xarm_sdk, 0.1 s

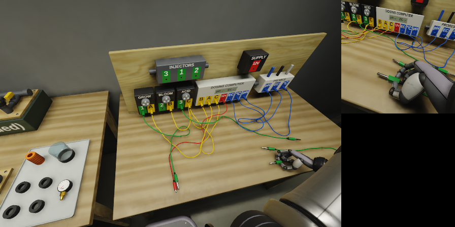R 271 -539 2, 10 61 -79, 99 -16 0, 3, tips 14 27 91, 17 48 92, 5 37 57, -8 34 51. Base. Head -12 48. Camera 127 -19 603, 66 -14 -74, -21 -98 0
arm.set_servo_cartesian([270.9, -539.0, 2.3, -180.0, -37.9, 80.6])
arm.set_gripper_position(32)
arm.move_thumb(14.4, 26.8, 90.7)
arm.move_index(17.0, 47.9, 92.0)
arm.move_middle(5.5, 37.0, 56.5)
arm.move_ring(-8.2, 34.0, 51.0)
base.move(0.0, 0.0, 0.0)
head.move(-12.0, 47.9)

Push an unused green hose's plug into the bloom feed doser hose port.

arm.set_servo_cartesian([271.1, -539.1, 8.9, -180.0, -37.9, 80.7])
arm.set_gripper_position(0)
arm.move_thumb(15.5, 36.4, 86.2)
arm.move_index(17.4, 38.3, 86.4)
arm.move_middle(5.5, 36.9, 55.7)
arm.move_ring(-8.2, 34.0, 49.3)
base.move(0.0, 0.1, 0.0)
